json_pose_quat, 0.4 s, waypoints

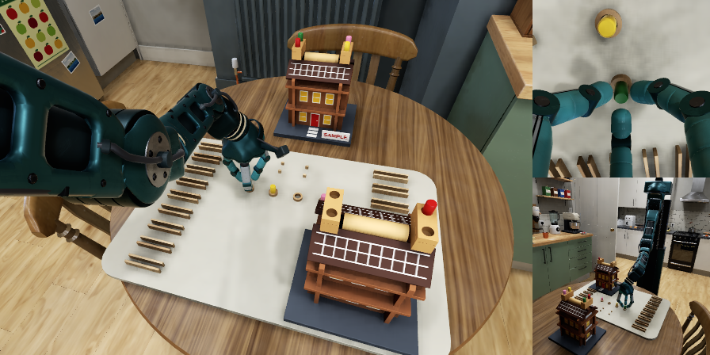R 573 -22 50, 0 0 -100, -69 72 0, 19, tips 0 -17 152, 16 9 152, -15 9 152. Base. Camera 100 -176 588, 66 15 -74, 17 -98 -5
{"arm": {"position": [0.573, -0.022, 0.050], "rotation": [0.001, -0.371, 0.929, 0.000], "gripper": 0.019, "thumb": [0.000, -0.017, 0.152], "index": [0.016, 0.009, 0.152], "middle": [-0.015, 0.009, 0.152]}, "base": [0.000, 0.000, 0.000]}

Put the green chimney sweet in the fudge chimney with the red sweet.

{"arm": {"position": [0.573, -0.022, 0.041], "rotation": [0.002, -0.371, 0.929, -0.001], "gripper": 0.002, "thumb": [0.000, -0.008, 0.149], "index": [0.004, 0.002, 0.147], "middle": [-0.003, 0.002, 0.147]}}
